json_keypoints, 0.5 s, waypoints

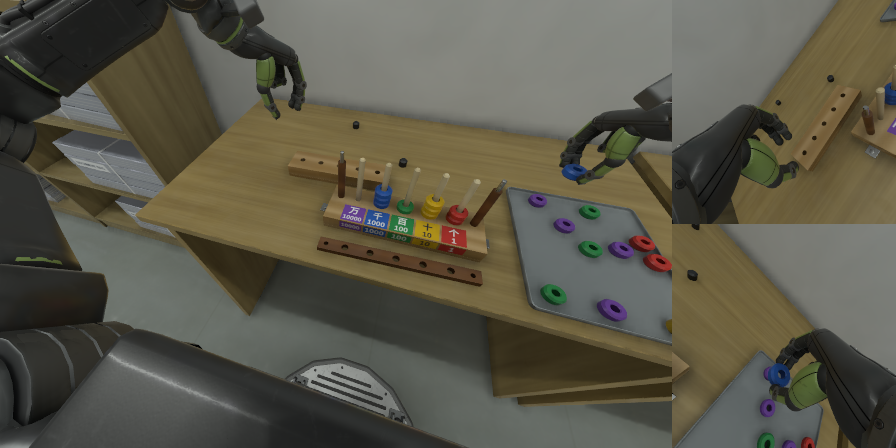R 554 -299 947, 2 -1 -100, 98 19 2, 29, tips 15 25 124, 24 69 125, 7 68 125, -10 41 57, -22 41 51. L 516 252 1001, 2 -1 -100, -91 42 -3, 32, tips 15 -23 124, 24 -70 125, 6 -71 126, -10 -40 66, -21 -40 59. Base. Camera 94 22 1224, 60 18 -78, 29 -96 0
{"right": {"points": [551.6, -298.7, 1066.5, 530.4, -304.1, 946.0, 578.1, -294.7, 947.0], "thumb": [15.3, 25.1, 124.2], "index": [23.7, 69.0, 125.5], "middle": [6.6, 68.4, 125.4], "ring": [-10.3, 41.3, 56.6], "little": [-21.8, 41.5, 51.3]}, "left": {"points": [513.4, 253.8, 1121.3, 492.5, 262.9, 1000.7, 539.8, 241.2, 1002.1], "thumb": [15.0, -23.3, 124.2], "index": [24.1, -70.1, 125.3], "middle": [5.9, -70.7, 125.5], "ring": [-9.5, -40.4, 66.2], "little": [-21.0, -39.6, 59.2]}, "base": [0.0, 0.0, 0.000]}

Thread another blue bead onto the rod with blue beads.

{"right": {"points": [527.1, -182.3, 1096.5, 513.5, -188.2, 976.2, 545.1, -174.9, 976.9], "thumb": [16.2, 38.2, 121.1], "index": [22.9, 63.4, 124.2], "middle": [6.4, 61.8, 123.3], "ring": [-10.2, 43.3, 55.7], "little": [-21.4, 41.5, 51.1]}, "left": {"points": [512.7, 254.2, 1121.5, 492.5, 262.8, 1000.7, 539.7, 240.8, 1002.5], "thumb": [15.3, -22.8, 124.5], "index": [24.1, -70.7, 125.5], "middle": [5.8, -70.9, 125.6], "little": [-20.7, -39.6, 59.3]}, "base": [0.0, -0.3, 0.000]}
